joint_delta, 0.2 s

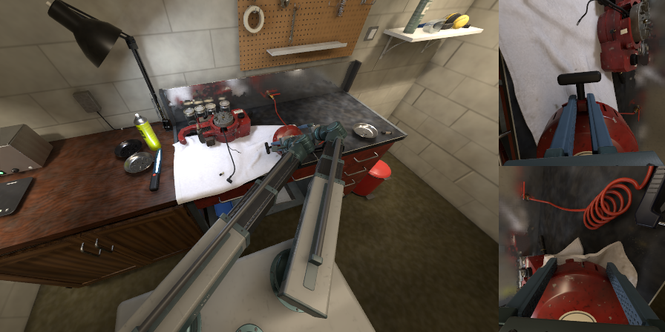R joints 43 73 73 41 -62 -155, 624 -523 137, 74 10 -67, -65 -15 -74, 80. L joints -56 124 137 -46 -72 -21, 597 -349 138, 74 13 -67, 67 4 75, 16. Torso joints 708. Camera 35 -27 753, 60 -20 -77, -32 -95 0

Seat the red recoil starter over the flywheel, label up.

R501497497506492491499 L495500500504512498485
